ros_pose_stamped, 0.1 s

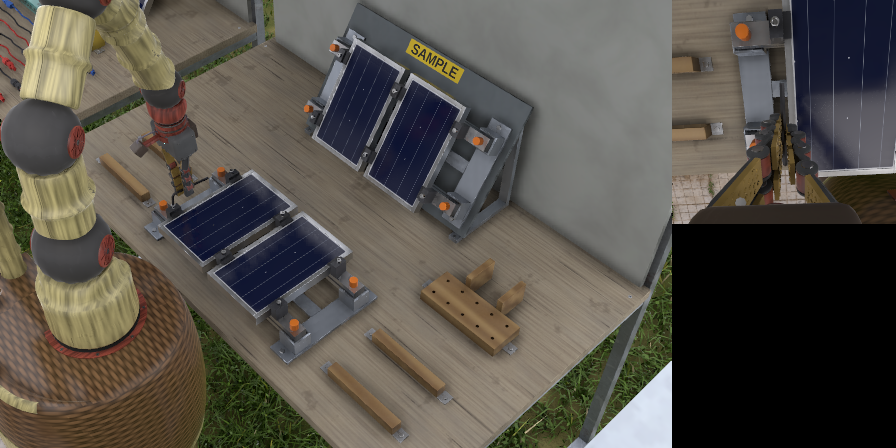R 378 238 132, 5 1 -100, 0 -100 -1, 3. Base. Camera -280 -1014 1475, 45 52 -73, 75 -66 0
pose: {position: {x: 0.3782, y: 0.2379, z: 0.1320}, orientation: {x: -1.000, y: -0.002, z: -0.026, w: 0.004}}
gripper: {position: 0.0033}
base: {forward: 0.0000, left: 0.0000, turn_left: 0.000}

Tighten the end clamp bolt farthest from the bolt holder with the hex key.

pose: {position: {x: 0.3725, y: 0.2206, z: 0.1314}, orientation: {x: -0.970, y: 0.243, z: -0.027, w: -0.010}}
gripper: {position: 0.0000}
base: {forward: 0.0000, left: 0.0001, turn_left: 0.000}
